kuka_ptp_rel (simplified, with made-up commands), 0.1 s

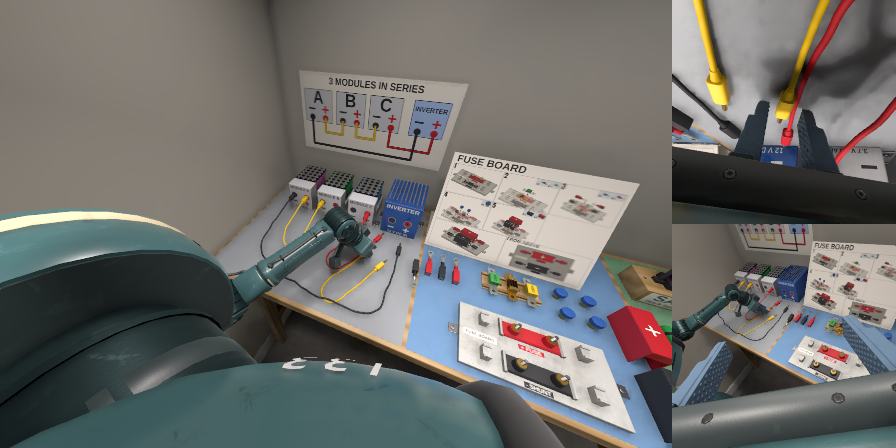R joints -23 64 84 128 -48 86 -11, 268 -326 480, 59 70 -40, 76 -65 -2, 110. L joints 17 25 -20 99 27 -75 5, 528 223 28, 49 -15 -86, 29 96 0, 30. Torso joints 493. Base. Head 34 43. Camera 98 46 566, 61 40 -68, 55 -83 0

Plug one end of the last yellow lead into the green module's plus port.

; hold
